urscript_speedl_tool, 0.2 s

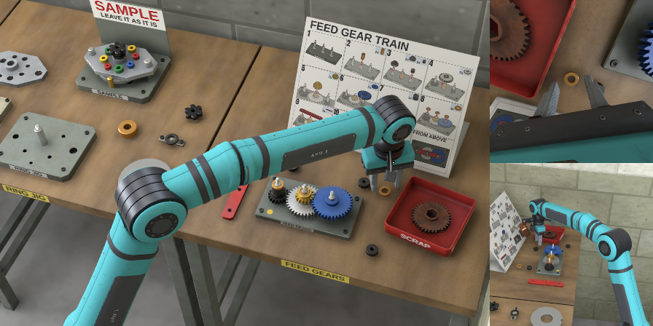R 208 1533 1189, 0 100 0, -99 0 -16, 44. Camera 1565, -6 77 64, 100 8 0

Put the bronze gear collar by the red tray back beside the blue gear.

speedl(in_tool([0.002, -0.003, 0.061, 0.00, 0.00, 0.00]), a=5)
rq_move(152)
